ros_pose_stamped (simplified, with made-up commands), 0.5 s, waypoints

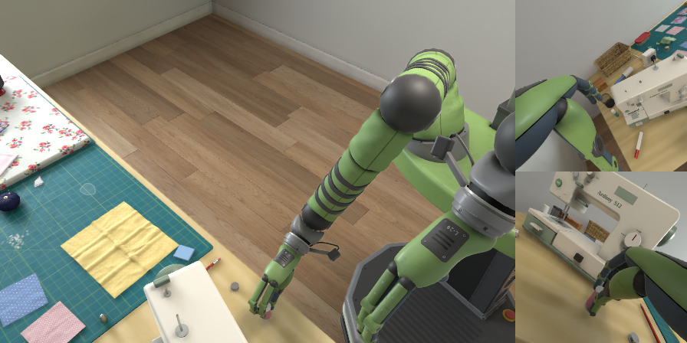R 661 -112 52, 44 9 -90, 88 18 45, 26, tips 15 22 147, 23 62 144, 6 63 144. L 654 192 503, 0 0 -100, -100 0 0, 118, tips 15 27 141, 23 -110 144, 6 -110 144. Camera 973 336 1041, -39 -59 -70, -82 58 -3
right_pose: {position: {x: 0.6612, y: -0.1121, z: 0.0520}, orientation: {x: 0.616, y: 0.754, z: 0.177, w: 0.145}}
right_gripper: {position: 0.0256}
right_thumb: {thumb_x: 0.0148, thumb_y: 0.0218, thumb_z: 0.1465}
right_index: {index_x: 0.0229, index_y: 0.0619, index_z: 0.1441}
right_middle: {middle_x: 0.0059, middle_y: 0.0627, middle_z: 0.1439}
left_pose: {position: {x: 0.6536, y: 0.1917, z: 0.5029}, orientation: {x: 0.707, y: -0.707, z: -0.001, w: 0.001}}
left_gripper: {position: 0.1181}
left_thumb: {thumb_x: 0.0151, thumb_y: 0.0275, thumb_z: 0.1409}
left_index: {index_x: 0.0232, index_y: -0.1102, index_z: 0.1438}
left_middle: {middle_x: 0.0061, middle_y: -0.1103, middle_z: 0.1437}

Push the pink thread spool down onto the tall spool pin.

right_pose: {position: {x: 0.6878, y: -0.1048, z: 0.2447}, orientation: {x: 0.611, y: 0.756, z: 0.182, w: 0.147}}
right_gripper: {position: 0.0106}
right_thumb: {thumb_x: 0.0150, thumb_y: 0.0277, thumb_z: 0.1466}
right_index: {index_x: 0.0221, index_y: 0.0563, index_z: 0.1425}
right_middle: {middle_x: 0.0059, middle_y: 0.0600, middle_z: 0.1426}
left_pose: {position: {x: 0.6536, y: 0.1919, z: 0.5029}, orientation: {x: 0.707, y: -0.707, z: 0.000, w: 0.001}}
